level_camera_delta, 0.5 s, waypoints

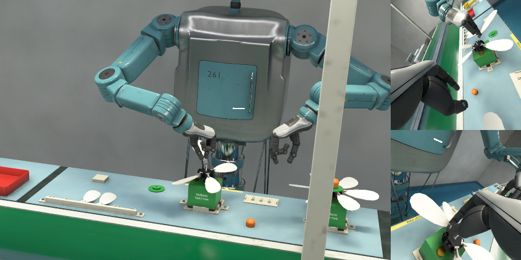R 57 649 1734, 10 97 24, 98 -14 16, 0, tips 15 38 125, 16 53 126, 7 44 68. L 285 607 1617, 0 100 -1, 97 0 25, 16, tips 15 -25 124, 16 -68 125, 7 -44 74. Base. Camera 810, 1 31 95, 100 -5 0

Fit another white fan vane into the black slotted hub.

R500508499500501505500t501507498i501495499m500500500 L500500500500500500499t500500500i500500500m500500500
